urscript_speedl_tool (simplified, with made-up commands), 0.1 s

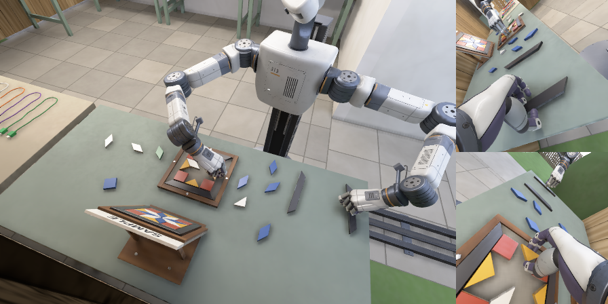R -36 751 500, 1 100 -2, 94 -1 -34, 26, tips 15 27 124, 23 68 125, 6 68 125, -10 43 56, -22 42 51. L 473 776 372, 1 100 0, 97 -1 -25, 18, tips 16 -24 107, 17 -70 108, 6 -43 74, -10 -40 66, -21 -39 59. Base. Camera 786, 2 78 63, 100 -3 0

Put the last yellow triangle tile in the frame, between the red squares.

right: speedl(in_tool([-0.006, 0.005, 0.022, 0.00, 0.00, 0.00]), a=5)
right: rq_move(225)
right: set_thumb([0.000, 0.000, 0.000])
right: set_index([0.000, 0.000, 0.000])
right: set_middle([0.000, 0.000, 0.000])
right: set_ring([0.000, 0.000, 0.000])
right: set_little([0.000, 0.000, 0.000])
left: speedl(in_tool([-0.001, -0.002, 0.008, 0.00, 0.00, 0.00]), a=5)
left: rq_move(207)
left: set_thumb([0.000, 0.000, 0.000])
left: set_index([0.000, 0.000, 0.000])
left: set_middle([0.000, 0.000, 0.000])
left: set_ring([0.000, 0.000, 0.000])
left: set_little([0.000, 0.000, 0.000])
set_base([0.000, 0.000, 0.00])
